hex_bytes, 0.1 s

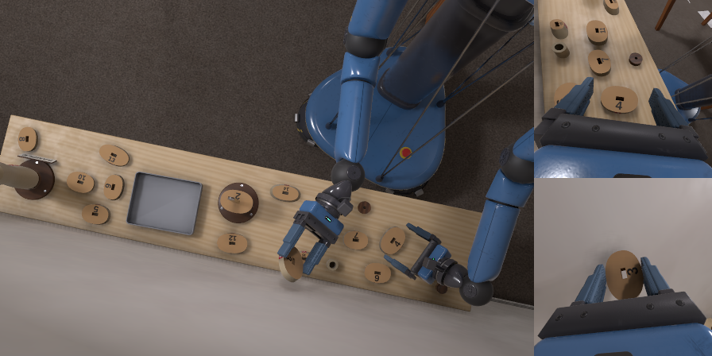R 62 1042 -84, -54 -19 -82, -71 -42 56, 59. L 360 1317 -63, -62 64 46, 59 0 80, 94. Base. Camera 1389, 0 100 9, 100 0 0

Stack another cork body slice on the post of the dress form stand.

81A8617F77357C1859919800800800800800800000800800800
